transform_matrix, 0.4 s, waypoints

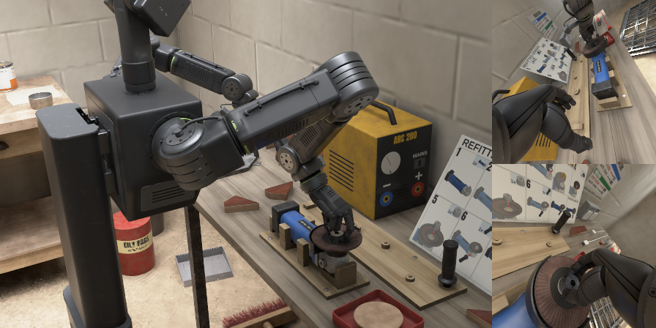R 421 -160 120, 0 1 -100, 40 -92 0, 21, tips 13 22 104, 20 55 105, 5 57 106, -8 36 47, -18 35 42. L 437 193 179, 0 0 -100, -50 87 0, 62, tips 13 -2 104, 17 -76 105, 3 -77 105, -10 -77 102, -23 -76 91. Base. Camera -284 -1181 856, 39 82 -41, 89 -45 -5
right matrix: 0.919 0.395 0.004 0.421 0.395 -0.919 0.007 -0.160 0.006 -0.005 -1.000 0.120; gripper: 0.021; thumb: 0.013 0.022 0.104; index: 0.020 0.055 0.105; middle: 0.005 0.057 0.106; ring: -0.008 0.036 0.047; little: -0.018 0.035 0.042
left matrix: -0.866 -0.500 -0.001 0.437 -0.500 0.866 -0.003 0.193 0.002 -0.002 -1.000 0.179; gripper: 0.062; thumb: 0.013 -0.002 0.104; index: 0.017 -0.076 0.105; middle: 0.003 -0.077 0.105; ring: -0.010 -0.077 0.102; little: -0.023 -0.076 0.091
base: 0.000 0.000 0.000

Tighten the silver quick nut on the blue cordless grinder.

right matrix: 0.869 0.495 0.003 0.419 0.495 -0.869 0.001 -0.160 0.003 0.000 -1.000 0.120; gripper: 0.027; thumb: 0.013 0.019 0.104; index: 0.020 0.059 0.105; middle: 0.005 0.060 0.106
left matrix: -0.866 -0.499 0.000 0.437 -0.499 0.866 -0.002 0.192 0.001 -0.002 -1.000 0.180; little: -0.023 -0.078 0.090
